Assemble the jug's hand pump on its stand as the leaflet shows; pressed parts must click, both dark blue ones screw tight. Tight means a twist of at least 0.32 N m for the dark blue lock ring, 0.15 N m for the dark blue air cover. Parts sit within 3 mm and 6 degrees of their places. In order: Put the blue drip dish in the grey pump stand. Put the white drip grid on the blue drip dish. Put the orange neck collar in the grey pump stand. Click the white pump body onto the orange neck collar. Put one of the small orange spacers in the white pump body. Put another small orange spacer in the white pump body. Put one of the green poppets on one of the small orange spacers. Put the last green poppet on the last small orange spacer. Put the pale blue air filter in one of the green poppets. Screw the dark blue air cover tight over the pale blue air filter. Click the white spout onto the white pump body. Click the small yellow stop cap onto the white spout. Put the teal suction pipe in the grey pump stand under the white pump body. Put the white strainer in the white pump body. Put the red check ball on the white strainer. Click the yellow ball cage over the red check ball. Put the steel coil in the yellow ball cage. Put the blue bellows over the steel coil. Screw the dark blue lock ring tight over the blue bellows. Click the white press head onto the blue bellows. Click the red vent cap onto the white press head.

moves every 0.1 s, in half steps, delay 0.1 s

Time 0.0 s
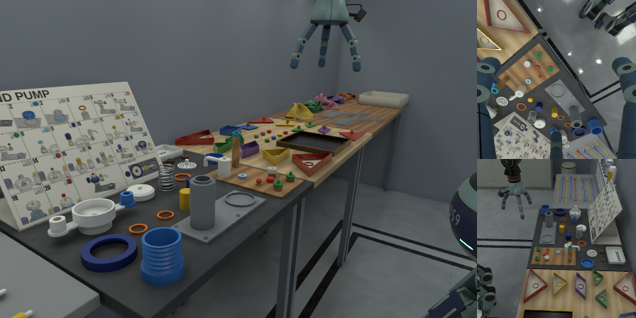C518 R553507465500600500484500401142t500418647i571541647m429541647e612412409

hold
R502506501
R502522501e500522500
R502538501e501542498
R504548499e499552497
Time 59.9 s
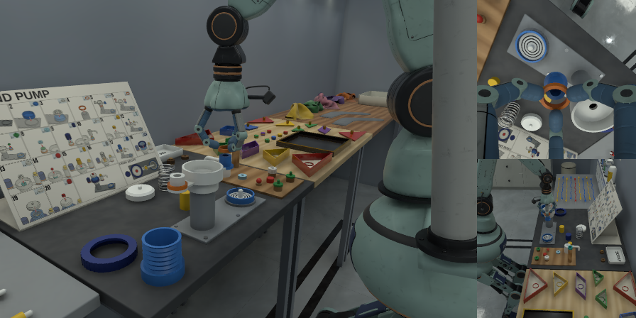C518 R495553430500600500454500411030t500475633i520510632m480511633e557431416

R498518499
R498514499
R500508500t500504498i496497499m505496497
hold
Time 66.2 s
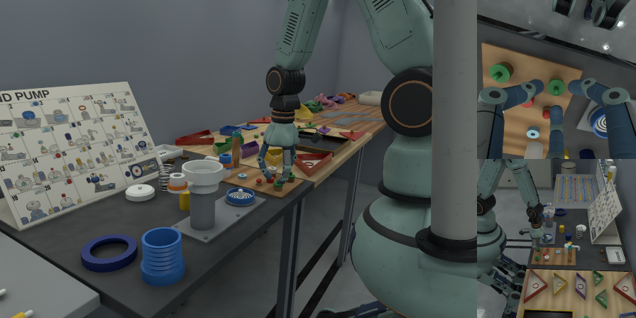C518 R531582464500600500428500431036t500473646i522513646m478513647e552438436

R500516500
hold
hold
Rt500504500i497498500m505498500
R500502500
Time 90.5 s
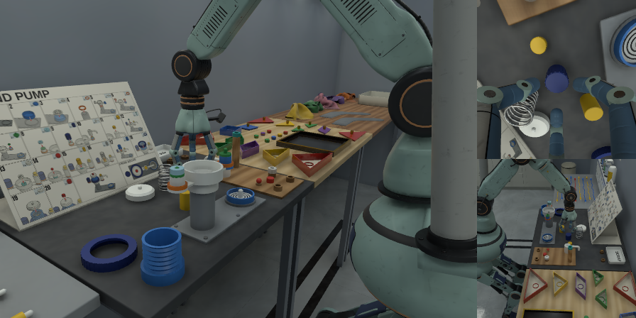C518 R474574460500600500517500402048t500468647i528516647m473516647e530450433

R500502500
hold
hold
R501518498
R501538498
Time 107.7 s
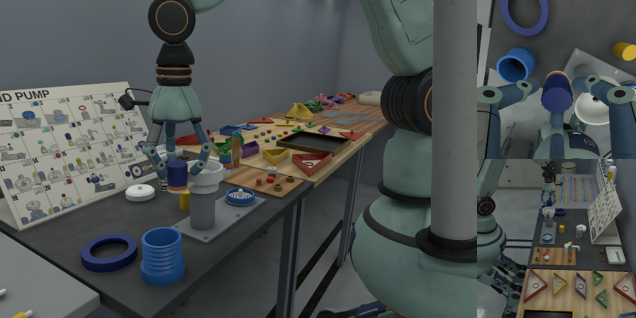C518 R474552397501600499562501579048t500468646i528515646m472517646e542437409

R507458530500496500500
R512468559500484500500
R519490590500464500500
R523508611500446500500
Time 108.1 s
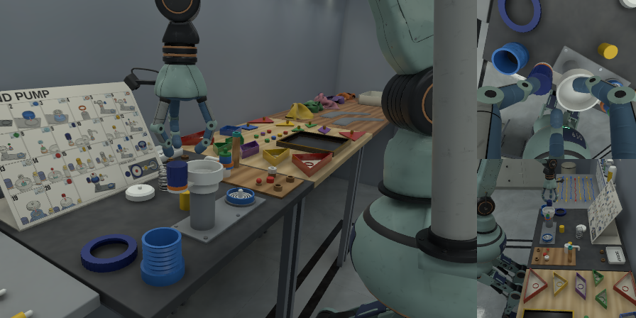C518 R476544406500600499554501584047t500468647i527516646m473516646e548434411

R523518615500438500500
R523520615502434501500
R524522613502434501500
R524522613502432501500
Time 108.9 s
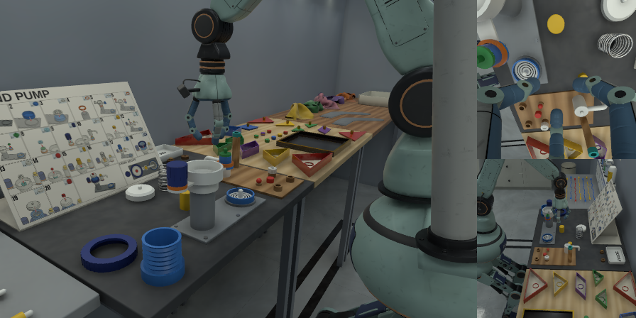C518 R486552457500600499460501592047t500468647i527516646m473516646e548436424

R522528612502434501500
R520536606503438499500
R518548592503448499500
R513552570502464501500
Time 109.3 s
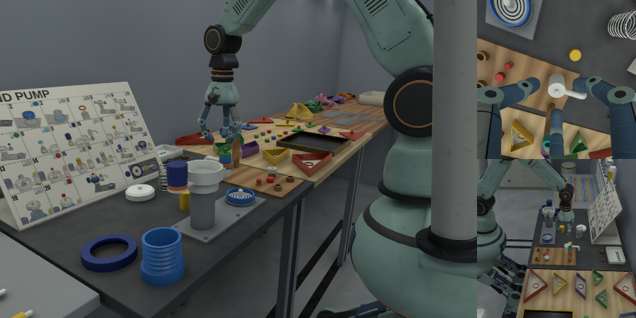C518 R491559481500600499423501563047t500468647i527516646m473516646e544442435

R507546536502484501500
R503532511
R499514502
hold
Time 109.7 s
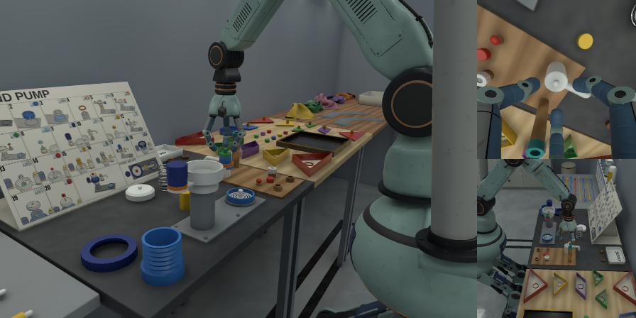C518 R493568488500600500416500554047t500468647i527516646m473516646e540448443

hold
R501512498
R501528498
R500542500
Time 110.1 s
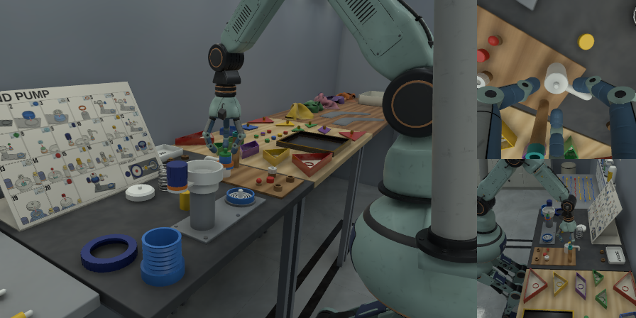C518 R493570488500600500416500554047t500468647i527516646m473516646e539448443

R500548500
R500542500
R500530500
R500514500
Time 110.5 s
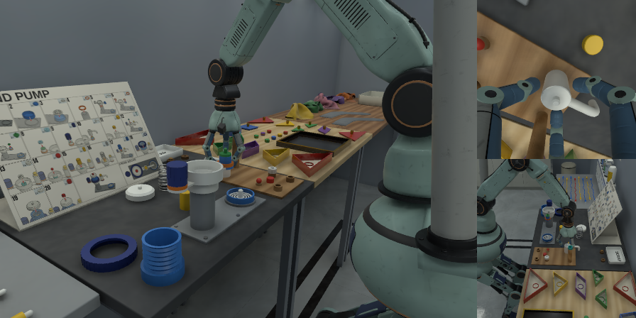C518 R493579488500600500416500554047t500468647i527516646m473516646e536453446

R500504500
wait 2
R500502500t500506500i496498501m503498501
hold
Rt500506499i496498500m504498500
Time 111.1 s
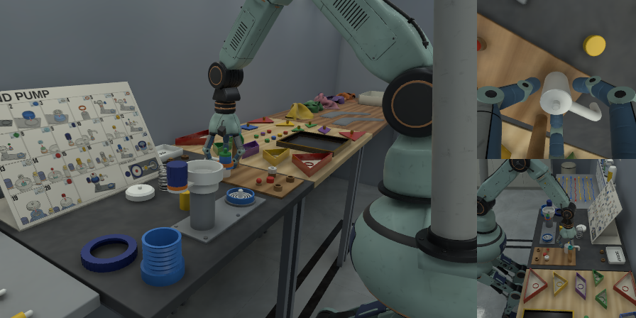C518 R493581488500600500416500554046t500469647i527516646m473516646e535454447

Rt500506500i495497500m505497500
Rt500505500i495497500m505497500
R500498500t500499500i495497500m500499500
R500490500t500516492i479488489m521488489
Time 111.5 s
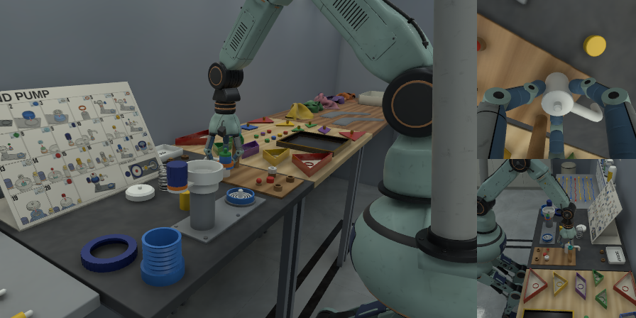C518 R493581488500600500416500554035t500476647i522513647m477513647e535454447

R500478500t500532480i462478470m538478470
R500464500t500542469i454474452m548473452
R501452496500502500500t500540471i455474454
R501444477500512500500m547473454
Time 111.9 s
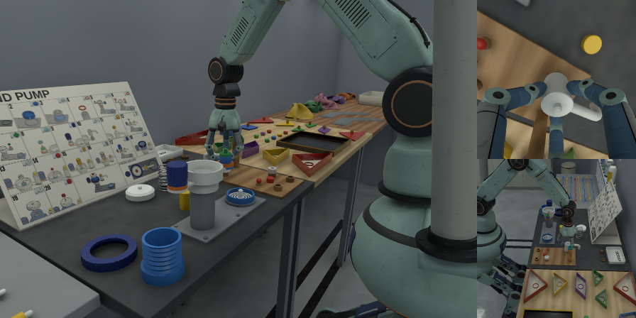C518 R493576488500600500416500554030t500478645i520511646m478512646e537451446

R502438454500526500500t500538473
R503438434500550500500
R503442421500570500500
R502444412500580500500
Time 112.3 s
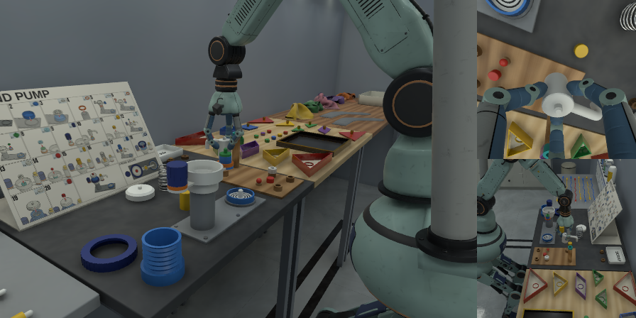C518 R493563479500600501430499571030t500479645i520511646m479513646e543443437

R505446409498580499500
R505448409498582499500
R504450411498582499500
R504452411498580499500
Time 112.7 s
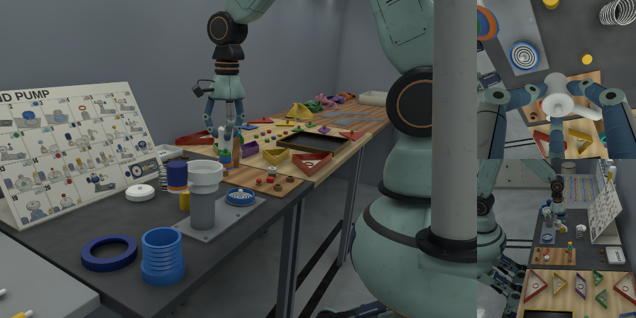C518 R494551459500600501484499599030t500479645i520511646m479513646e553434424

R503452408500580500500
R503456408500572500500
R503464415498560499500
R502490442497536501500
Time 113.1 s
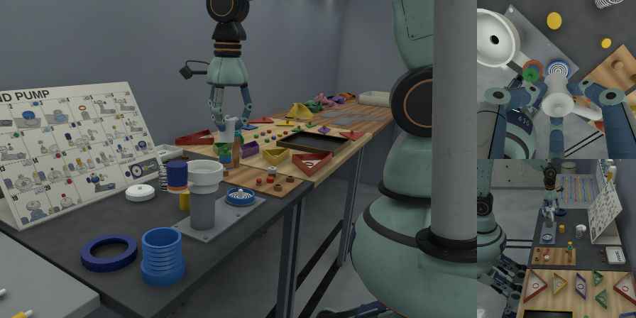C518 R495540439500600501541499591030t500479645i520511646m479513646e564429415

R501514471
R499514489498502499500
hold
hold
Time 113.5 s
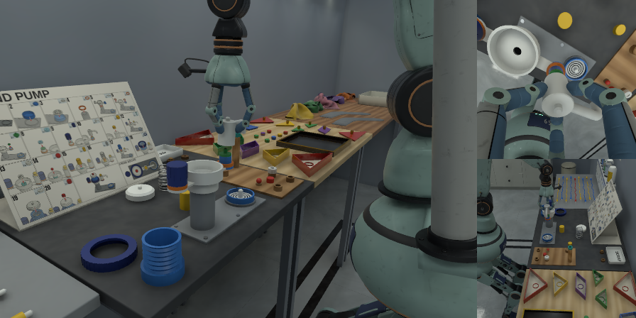C518 R495540430500600500555500584030t500479645i520511646m479513646e566428414

Ri455475454m546472453
R498502499
R496508499504502495500
R497516497509506490500
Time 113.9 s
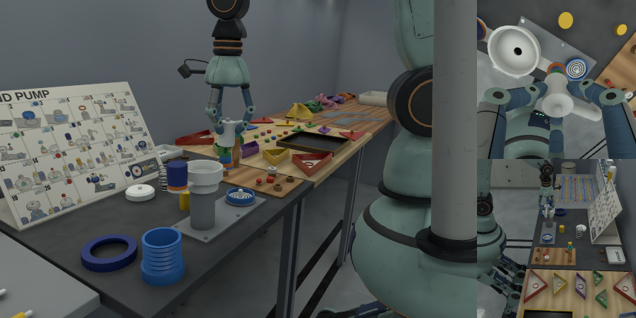C518 R495541430500600500555499584030t500479645i519512646m478512646e565428414

R497518497509504492500
R498514499
R500516500500500500500
R500518500
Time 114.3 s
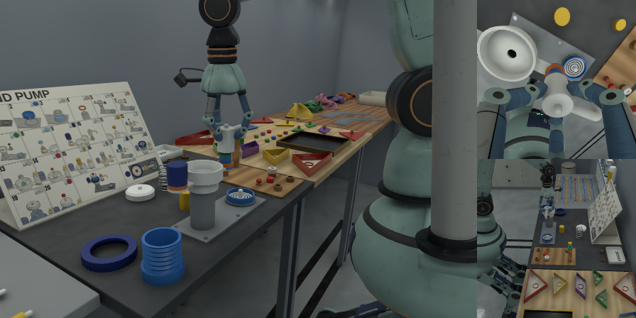C518 R495544430505600505557493582030t500479645i519512646m478512646e561430415

R500518500
R500514500
hold
R500502500
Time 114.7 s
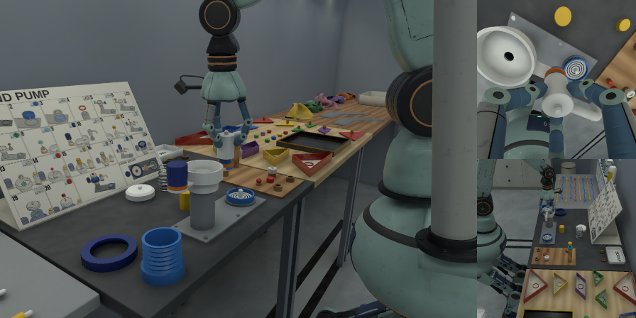C518 R495548430505600505557493582030t500479645i519512646m478512646e558430415

hold
hold
R500506500
R500512500
R500514500
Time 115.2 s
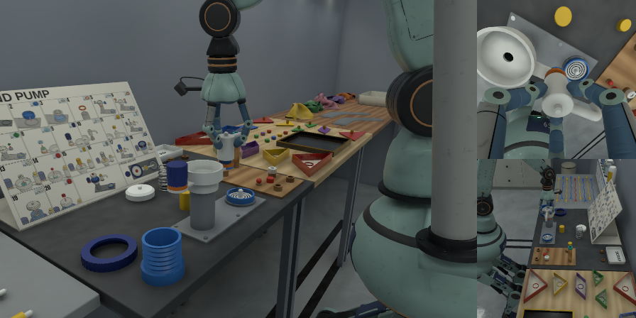C518 R495549430505600505557493582030t500479645i519512646m478512646e558431415

R500512500
hold
Rt499537474
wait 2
R501508498
R499514496
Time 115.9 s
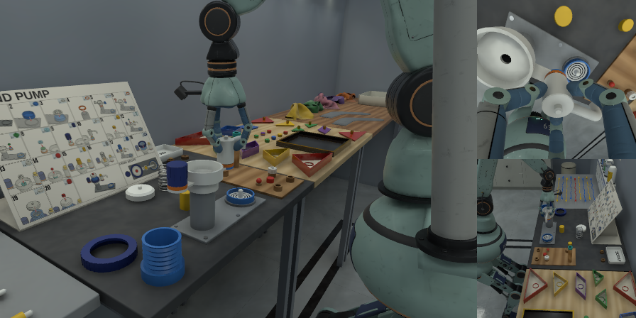C518 R495551430505600505557493582030t500479645i519512646m478512646e557431416

R497518495
R498522493t500538473i456473455m547473455
R498522493
hold
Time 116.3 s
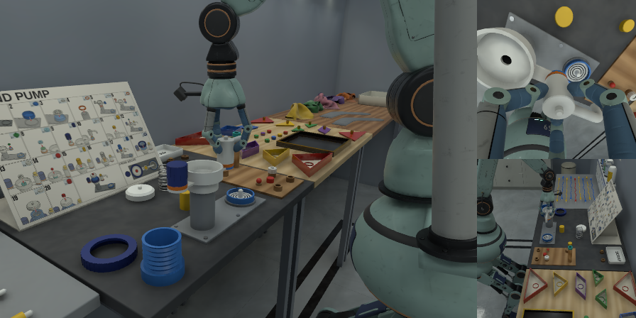C518 R495551430505600505557493582030t500481644i519513645m478514646e556431416

R501510498
R504502501
hold
R502504501
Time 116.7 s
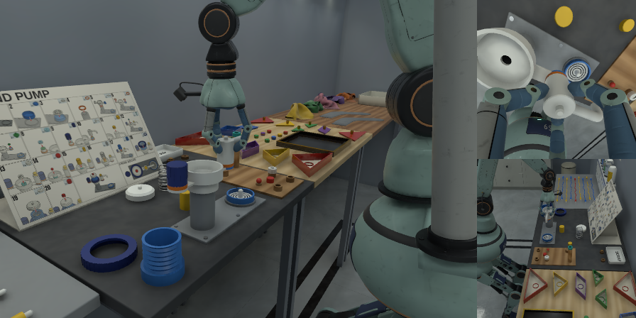C518 R495551430505600505557493582030t500481644i520513646m478514646e556431416

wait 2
Rt500521489i472483483m529483483
Rt500499500i499500500m501500500
Rt500498500i501501500m499501500
Rt500497500i503502500m497502500
Rt500494501i505503500m496502500
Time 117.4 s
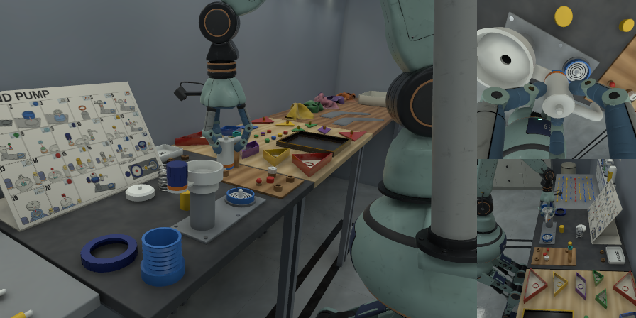C518 R495551430505600505557493582035t500477644i522514646m476515646e556431416

Rt500491501i506503500m496502500
Rt500493501i505501500m497501500
Rt500496501i502500500m499500500
R500490500t500499501
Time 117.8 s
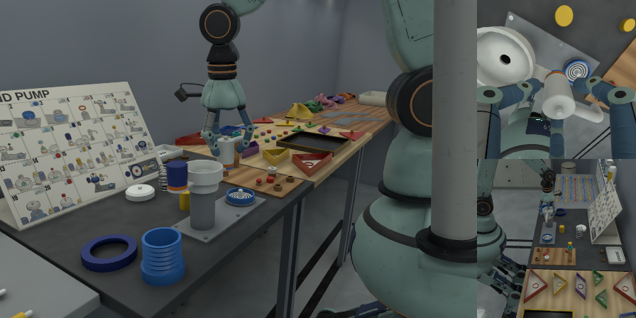C518 R495552430505600505557493582048t500469645i528516646m472517646e556431416

R500472500
R499452504
R496440511
R488456536498498499500
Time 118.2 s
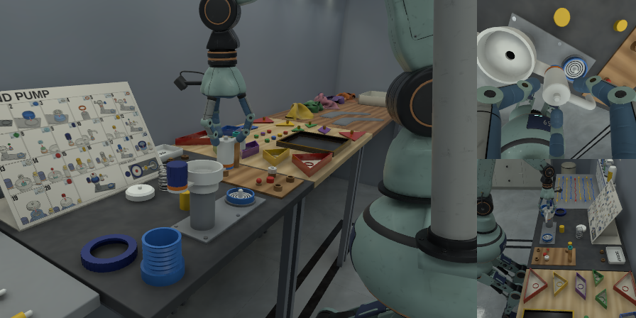C518 R495544431505600505557493582048t500468646i528516646m472516646e560430415

R476490568498492499500
R466524592497486501500
R463540601497480501500
R466550605497478501500
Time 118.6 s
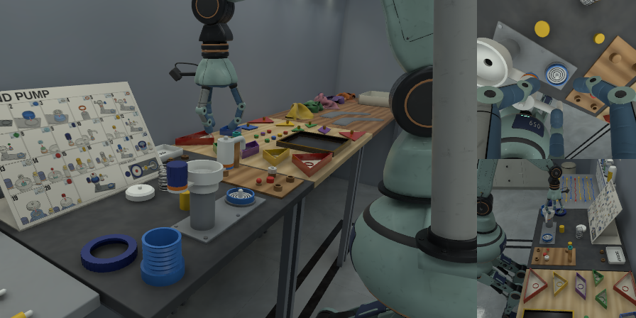C518 R489543446504600503550495586048t500468646i528516646m472516646e556432418

R467560601499478504500
R470572591499478504500
R473586577499480504500
R479598558499480504500
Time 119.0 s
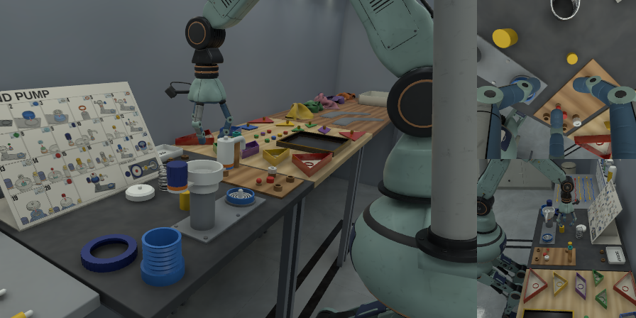C518 R482557467502600501535498594048t500468646i528516646m472516646e542441430

R488604536499482504500
R494592519499486504500
R498568508
R499540502502498501500
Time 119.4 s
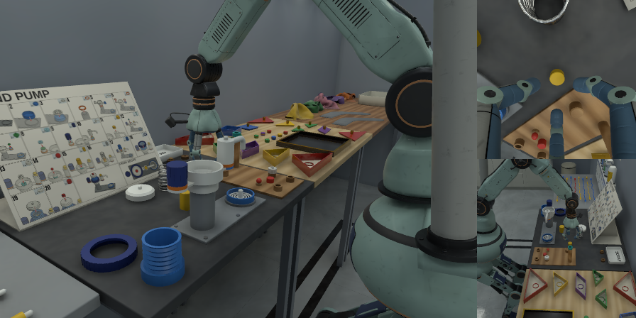C518 R479579475500600499524501597048t500468646i528516646m472516646e530454441

hold
hold
R501500498
hold
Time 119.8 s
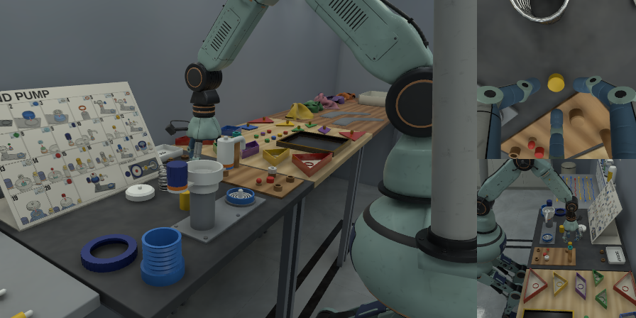C518 R479581475500600500524500597048t500468646i528516646m472516646e529455441

hold
R500514500
R500528500
R500534500
R500530500
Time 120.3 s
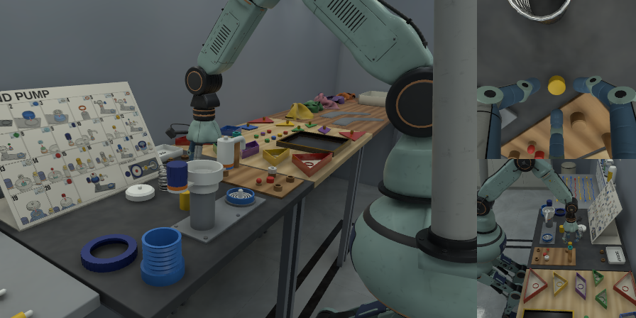C518 R479584475500600500524500597048t500468646i528516646m472516646e528457442

R500518500
hold
hold
Rt500504500i496498500m504497500
R500502500
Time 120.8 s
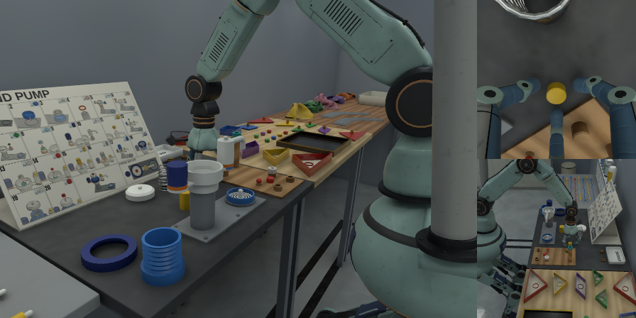C518 R479588475500600500524500597048t500468646i528516646m472516646e526459443

Rt500504500i496498500
Rt500504500i496498500m504498500
Rt500504500i497498500m504498500
Rt500504500i497498500m504498500
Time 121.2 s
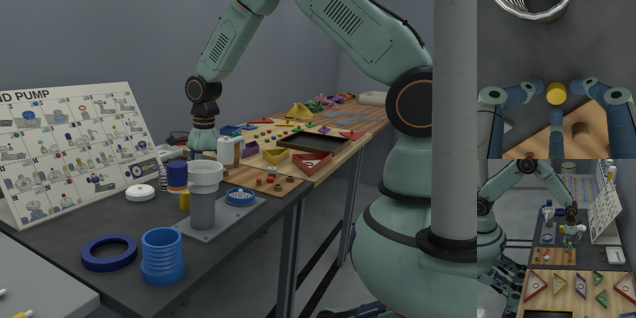C518 R479589475500600500524500597038t500474646i523514646m477514646e526459443

Rt500504500i497498500m504498500
Rt500504500i497498500m504498500
Rt500504500i496498500m504498500
R500498500t500504500i496498500m504498500
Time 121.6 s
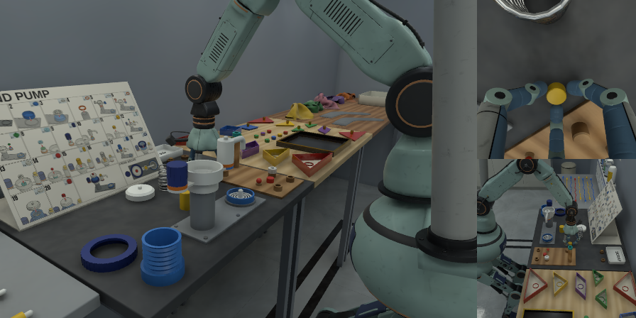C518 R479589475500600500524500597028t500479646i520512646m481511646e526459443

R500486500t500504500i496498500m504497500
R500468500500498500500t500501500i499499500m501499500
R501442498500486500500t500509496i489493494m512493494
R501420496500472500500t500517490i478487486m522487485
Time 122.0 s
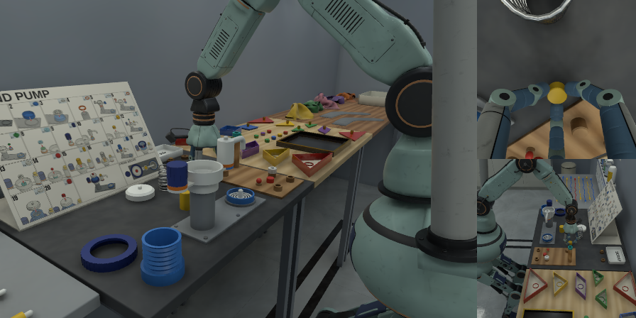C518 R479585475500600500523500597023t500481647i518510647m483510647e527457442

R504400487500456500500t500523487i472484481m528484480
R511392474500444500500t500521488
R518396453498438499500
R523408436498438499500
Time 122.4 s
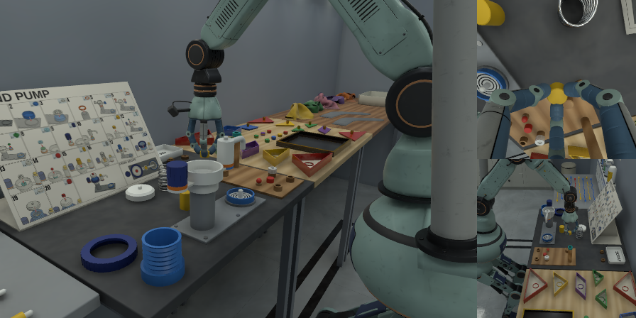C518 R480564472499600501492499600019t500483646i516509646m485509646e537446435

R528420421499436497500
R532434409499436497500
R534442404498436499500
R536448402498438499500
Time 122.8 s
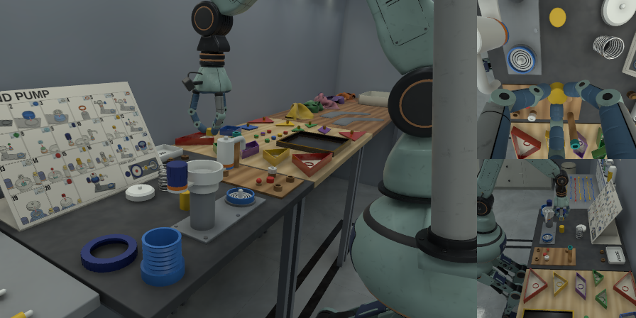C518 R486546455500600501446499584019t500483645i516509646m485509646e551434423

R535456406499448497500
R533468414499460497500
R522492440498476499500
R511514468
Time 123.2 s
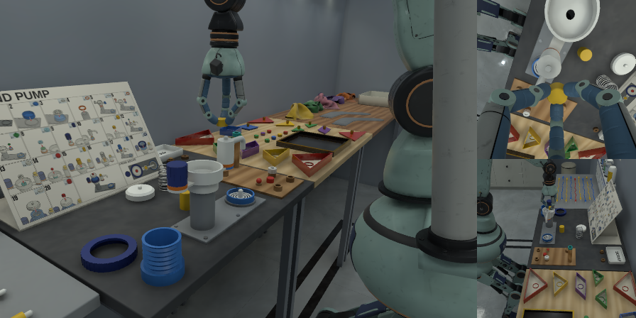C518 R494536435500600501418499557019t500483645i516509646m485509646e566428414

R502516488
hold
hold
hold
